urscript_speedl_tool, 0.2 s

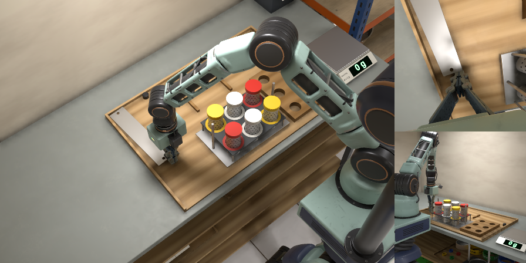R -139 1259 757, 0 100 0, 79 0 62, 0. Base. Camera 1286, -4 83 56, 100 5 0

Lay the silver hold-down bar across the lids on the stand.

speedl(in_tool([0.006, 0.035, 0.001, 0.00, 0.00, 0.00]), a=5)
rq_move(255)
set_base([0.000, 0.000, 0.00])
